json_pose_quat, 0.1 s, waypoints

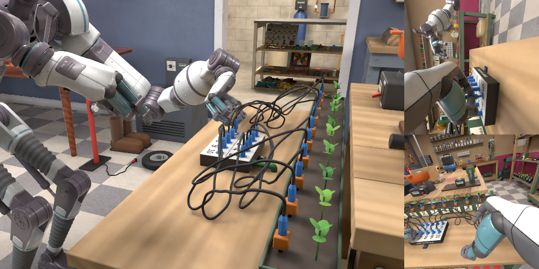R 702 -296 196, 17 62 -76, 97 -25 1, 50, tips 21 9 154, 21 106 155, 9 55 93. L 823 63 69, 73 -37 -58, 38 92 -12, 0, tips 24 -41 134, 27 -68 136, 9 -56 78. Base. Camera 1084 -857 409, -35 86 -37, 93 37 0
{"right": {"position": [0.702, -0.296, 0.196], "rotation": [0.207, -0.742, -0.576, -0.275], "gripper": 0.050, "thumb": [0.021, 0.009, 0.154], "index": [0.021, 0.106, 0.155], "middle": [0.009, 0.055, 0.093]}, "left": {"position": [0.823, 0.063, 0.069], "rotation": [0.438, 0.145, 0.876, -0.141], "gripper": 0.000, "thumb": [0.024, -0.041, 0.134], "index": [0.027, -0.068, 0.136], "middle": [0.009, -0.056, 0.078]}, "base": [0.000, 0.000, 0.000]}

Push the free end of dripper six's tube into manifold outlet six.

{"right": {"position": [0.702, -0.296, 0.195], "rotation": [0.206, -0.741, -0.578, -0.275], "gripper": 0.051, "thumb": [0.022, 0.009, 0.153], "middle": [0.009, 0.055, 0.092]}, "left": {"position": [0.823, 0.063, 0.068], "rotation": [0.436, 0.150, 0.876, -0.140], "thumb": [0.025, -0.049, 0.131], "index": [0.029, -0.061, 0.133]}}
